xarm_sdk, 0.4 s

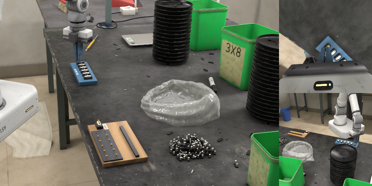R 204 444 806, 0 0 -100, 100 -9 0, 4. Camera 919 -1003 1385, -27 87 -42, 95 31 3
arm.set_servo_cartesian([204.4, 444.0, 805.7, -179.8, 0.3, 84.7])
arm.set_gripper_position(29)

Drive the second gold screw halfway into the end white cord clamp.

arm.set_servo_cartesian([204.4, 444.4, 806.3, -179.8, 0.2, 84.7])
arm.set_gripper_position(145)
